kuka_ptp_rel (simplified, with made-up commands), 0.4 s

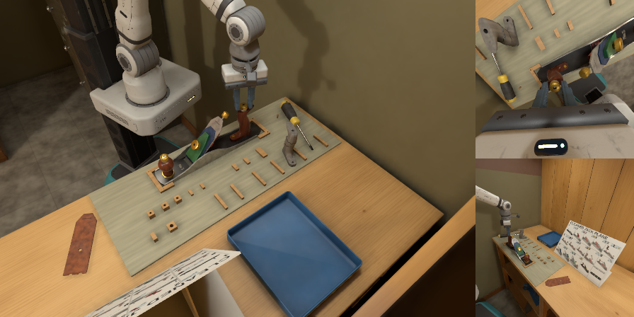R joints 2 10 109 0 61 -142, 510 -18 951, 0 0 -100, -65 -76 0, 26. Torso joints 367. Camera 893 -594 1510, -38 54 -75, 81 58 1

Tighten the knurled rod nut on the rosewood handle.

PTP_REL {A1 -0.01, A2 0.02, A3 0.01, A4 -0.01, A5 -0.02, A6 0.08}
GRIP(14.9)
